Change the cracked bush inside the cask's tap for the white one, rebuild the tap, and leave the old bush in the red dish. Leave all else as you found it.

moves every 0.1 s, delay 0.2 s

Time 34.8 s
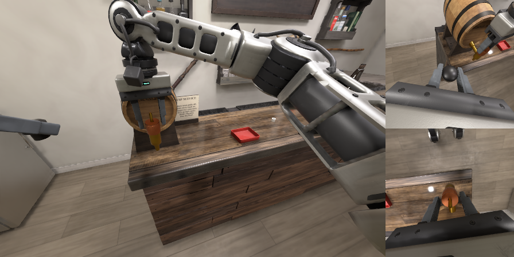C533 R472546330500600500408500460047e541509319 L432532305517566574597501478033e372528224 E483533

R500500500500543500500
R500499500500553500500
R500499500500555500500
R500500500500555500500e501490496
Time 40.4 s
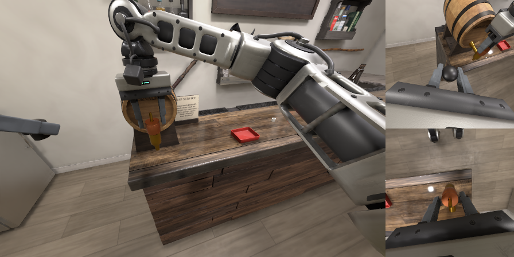C533 R472546330500600500408500460047e541510320 L432532305516566574597501478033e372528224 E483533

R500500500500523500500e501493498
R500500500500546500500
R500500500500554500500
R500500500500554500500
R500500500500554500500
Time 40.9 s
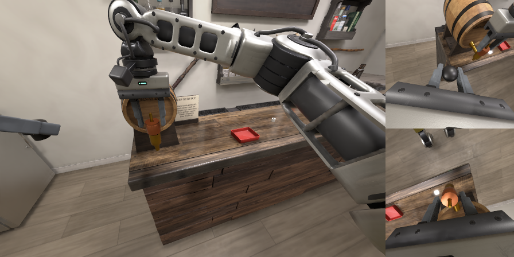C533 R472546330500600500400500493047e541508319 L432533305517566574597501478033e372529224 E483533

R500500499500555500500
R500500500500555500500e501490495
R500500500500554500500
R500499500500554500500
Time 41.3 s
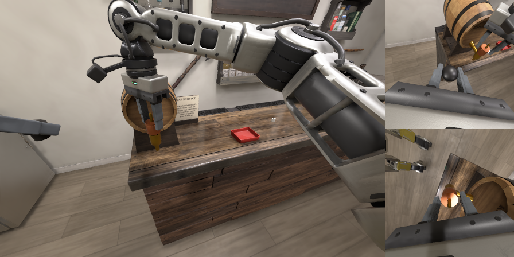C533 R472546330500600500427500569047e542505318 L432533305517566574597501478033e372529224 E483533

R500500500500555500500
R500500500500555500500
R500500500500554500500e500489494
R500500500501554500500
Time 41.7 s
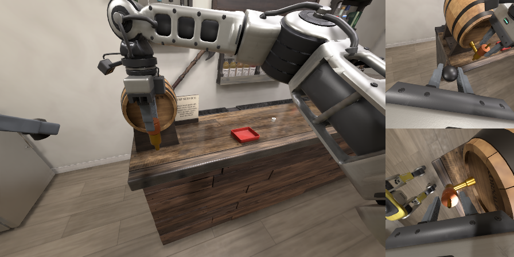C533 R472546330500600500512500599047e542500315 L432532305516566574597501478033e372528224 E483533

R500500500501554500500
R500500499500554500500
R500499500500555500500
R500500500500555500500
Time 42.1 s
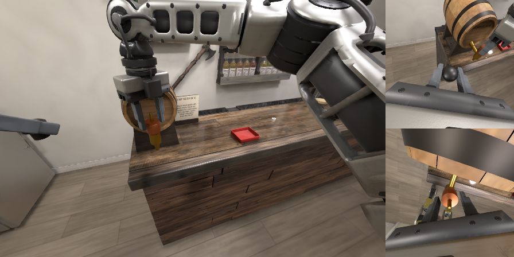C533 R472546330500600500581500559047e542495313 L432532305516566574597501478033e372528224 E483533

R500500500500554500500e498487491
R500500500500554500500
R500500500500555500500
R500500500500555500500
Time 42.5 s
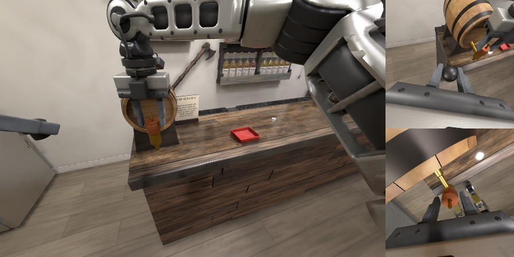C533 R472546330500600500598500480047e541490309 L432532305517566574597501478033e372528224 E483533

R500500500500550500500
R500500499500531500500
R500500500500511500500
R500500500
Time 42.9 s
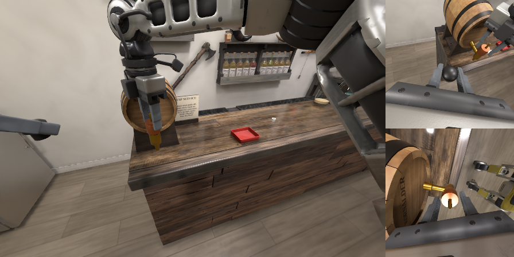C533 R472546330500600500557500418047e540487306 L432532305517566574597501478033e372528224 E483533

R500500500500500500460
R500500500500500500460
R500500500500499500460
R500500500500499500490
